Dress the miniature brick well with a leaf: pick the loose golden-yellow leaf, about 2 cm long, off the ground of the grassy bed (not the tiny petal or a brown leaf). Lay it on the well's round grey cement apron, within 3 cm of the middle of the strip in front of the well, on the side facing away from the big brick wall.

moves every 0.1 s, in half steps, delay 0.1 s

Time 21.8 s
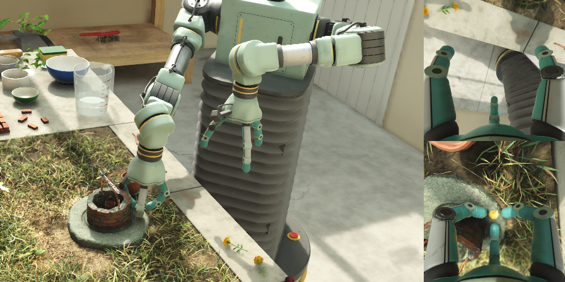C527 R479719575492600496586504449030t500477633i520511633m480512632e484677646 L534681593500600501404500526142t500582647i571459647m429459647e602611609

R506428508
R512410510
R515398513
R517394513
R517400513
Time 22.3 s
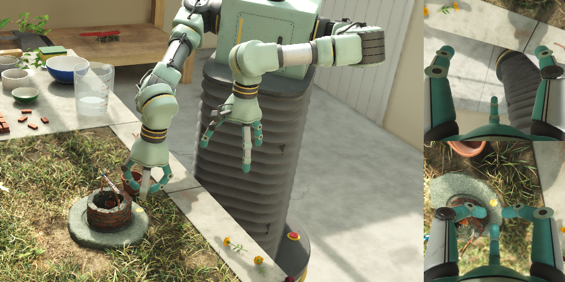C527 R481705575492600495586504449030t500477633i520511633m480512632e480671644 L534681593500600501404500526142t500582647i571459647m429459647e602611609

R513412512
R512428510
R508448509
hold
R503484505
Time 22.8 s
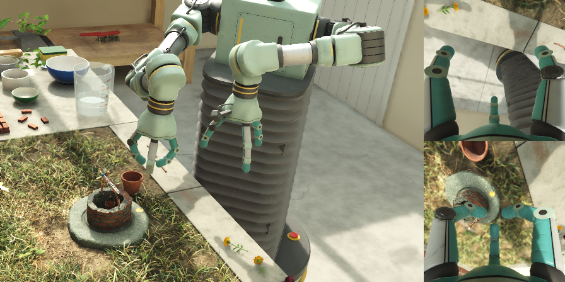C527 R483689577492600495586504449030t500477633i520511633m480512632e474660642 L534681593500600501404500526142t500582647i571459647m429459647e602611609

hold
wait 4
R501496502
R499498502
hold
hold
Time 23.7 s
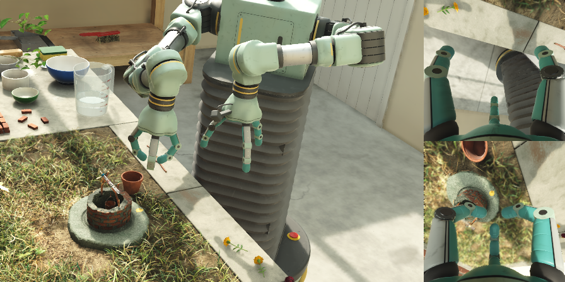C527 R483688577493600496586504449030t500477633i520511633m480512632e473658642 L534681593500600501404500526142t500582647i571459647m429459647e602611609

R499496502
hold
hold
hold
hold
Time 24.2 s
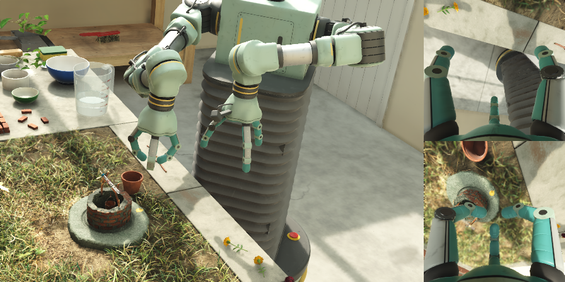C527 R483688577493600496586504449030t500477633i520511633m480512632e473658642 L534681593500600501404500526142t500582647i571459647m429459647e602611609

hold
hold
hold
hold
hold
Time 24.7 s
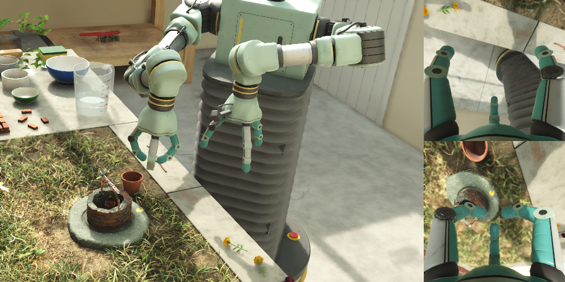C527 R483688577492600496586504449030t500477633i520511633m480512632e473658642 L534681593500600501404500526142t500582647i571459647m429459647e602611609

done
